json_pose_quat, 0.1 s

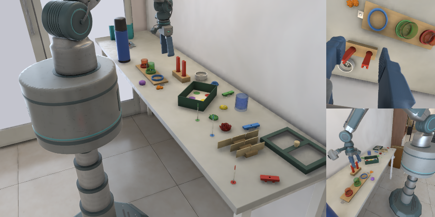R 507 410 150, 0 1 -100, -10 100 1, 70. Base. Camera 35 -1042 685, 25 82 -51, 95 -32 -4
{"arm": {"position": [0.507, 0.410, 0.150], "rotation": [0.001, -0.049, 0.999, 0.003], "gripper": 0.070}, "base": [0.000, 0.000, 0.000]}

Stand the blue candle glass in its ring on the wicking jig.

{"arm": {"position": [0.529, 0.359, 0.154], "rotation": [0.001, -0.049, 0.999, -0.001]}}
